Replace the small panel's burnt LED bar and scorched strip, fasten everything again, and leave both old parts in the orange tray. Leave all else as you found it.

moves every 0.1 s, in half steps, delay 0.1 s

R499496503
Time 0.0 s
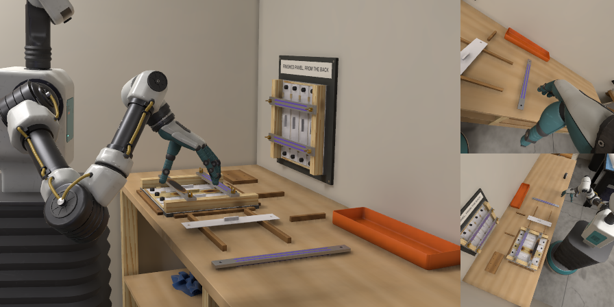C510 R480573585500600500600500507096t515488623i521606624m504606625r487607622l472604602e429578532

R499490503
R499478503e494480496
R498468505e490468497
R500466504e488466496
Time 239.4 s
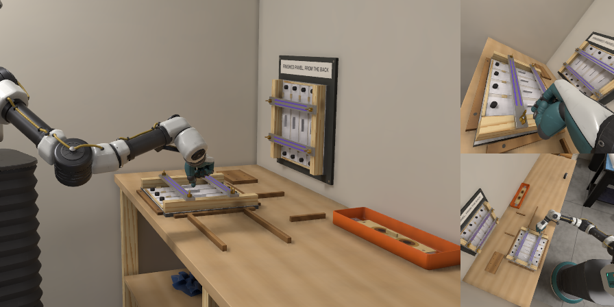C510 R476602695497594534517467593000t521544580i518547624m506544574r490540566l478539560e403571625

R499460496
R502434482
R504416466
R506410455
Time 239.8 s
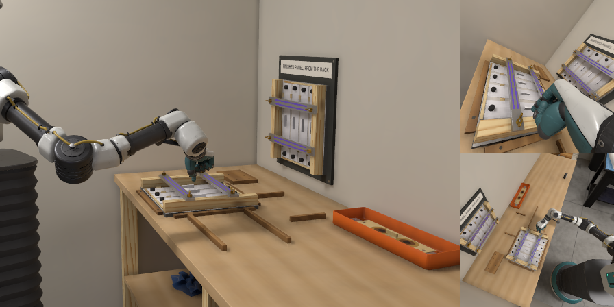C510 R476596694497594534517467593000t521544580i518548625m506544574r490540566l478539560e403568623

R506420455
R506440464
R502458478
R499478492
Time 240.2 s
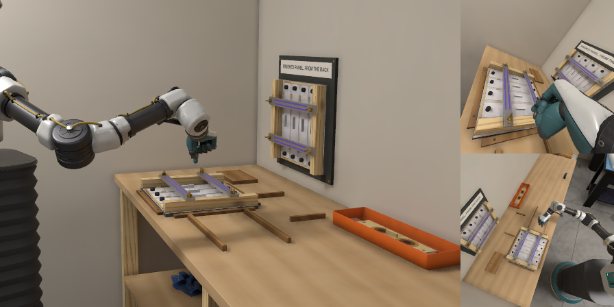C510 R478581686497594534517467593000t521544580i518548625m506544574r490540566l478539560e405557617

hold
hold
hold
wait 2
Ri499501500
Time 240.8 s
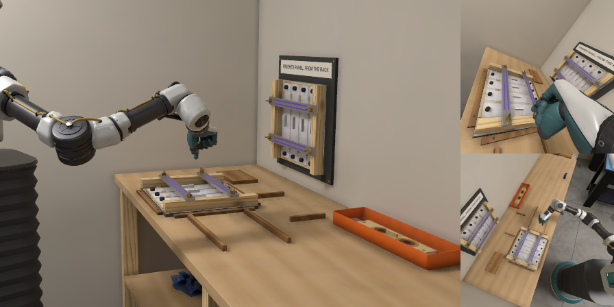C510 R478578685497594534517467593000t521544580i518548625m506544574r490540566l478539560e406556616

Rt499500508i499509502m500500504r500500501
Rt498492530i499528505m499502521r499498513l500498505
Rt495468543i499545503m498522542r498507537l500501526
Rt495449533i502547499m498555544r497544553l497525546
Rt496454514i503530497m499553528r498561541l493560537
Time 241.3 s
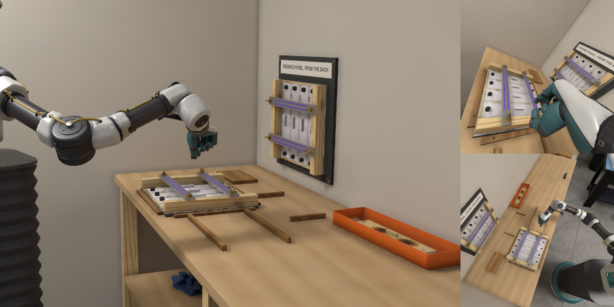C510 R478578685497594534517467593025t518527618i516581629m505554608r490541593l479536578e406556616

Rt498472500i504517496m500536508r498552517l493560516
Rm500517500r501527501l498540496
Rt500496499r500513498l500515494
Rl501506497
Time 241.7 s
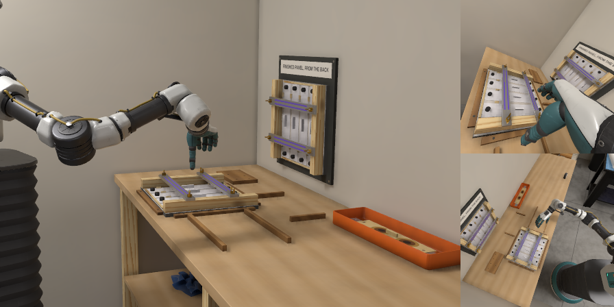C510 R478578685497594534517467593096t515489624i520604625m504601626r487600623l471598605e406556616

hold
hold
hold
hold
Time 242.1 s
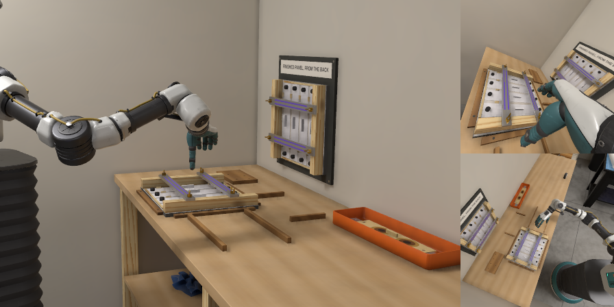C510 R478578685497594534517467593096t515488623i521605624m504606626r487607622l472604602e406556616

hold
hold
hold
hold
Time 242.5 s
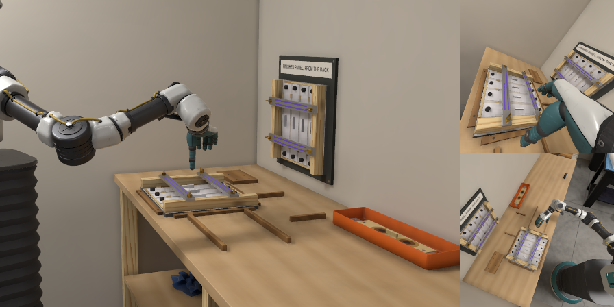C510 R478578685497594534517467593096t515488623i521605624m504606626r487607622l472604602e406556616

done
